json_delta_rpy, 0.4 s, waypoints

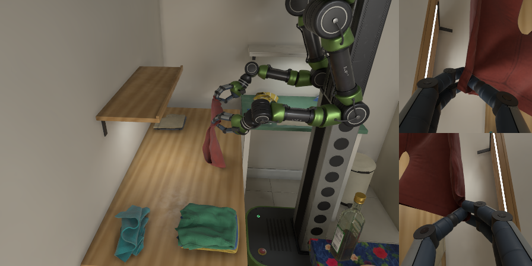R 435 -141 285, 85 50 -19, 23 0 97, 0, tips 0 -6 145, 12 3 146, -12 5 146. L 429 130 285, 84 -51 -19, -22 0 -97, 0, tips 0 8 146, 12 -5 147, -12 -4 148. Base. Camera 395 1255 891, 8 -86 -51, -100 -9 -1

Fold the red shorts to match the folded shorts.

{"right": {"position": {"x": 41.0, "y": 0.2, "z": -32.3}, "rotation": {"roll": 0.1, "pitch": 2.9, "yaw": -0.1}, "thumb": {"thumb_x": 0.0, "thumb_y": 22.9, "thumb_z": -13.5}, "index": {"index_x": 0.0, "index_y": -18.8, "index_z": -10.4}, "middle": {"middle_x": 0.0, "middle_y": -17.6, "middle_z": -9.7}}, "left": {"position": {"x": 34.4, "y": 0.3, "z": -32.3}, "rotation": {"roll": 0.2, "pitch": 2.8, "yaw": 0.0}, "thumb": {"thumb_x": 0.0, "thumb_y": -26.7, "thumb_z": -15.9}, "index": {"index_x": 0.0, "index_y": 21.1, "index_z": -11.2}, "middle": {"middle_x": 0.0, "middle_y": 22.9, "middle_z": -12.4}}, "base": {"forward": 0.0, "left": 0.1, "turn_left": 0.0}}
